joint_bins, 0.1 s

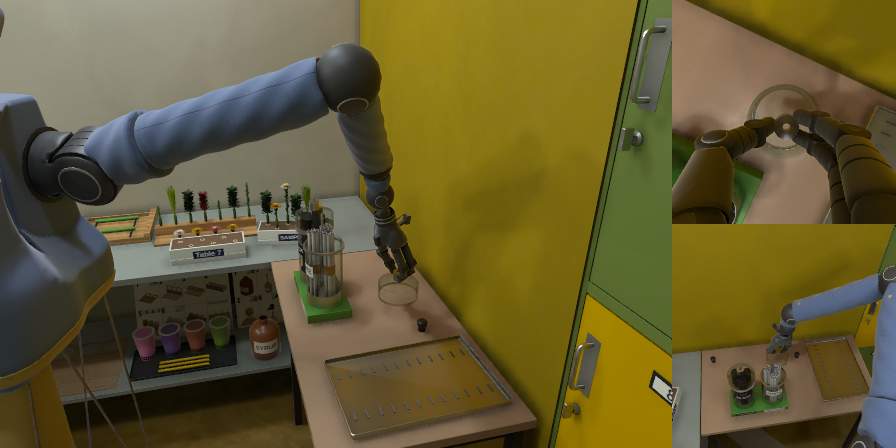R joints 19 112 -54 108 -43 -3 -122, 437 -884 894, 18 -21 -96, -77 -64 0, 19, tips 0 -21 176, 15 20 177, -15 21 178. Torso joints 713. Base. Camera -865 -853 1603, 91 10 -39, 11 -99 -2

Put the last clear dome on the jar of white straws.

130 135 132 132 125 133 129 8 128 128 128 128 128 128 128 128 128 128 128 128 128
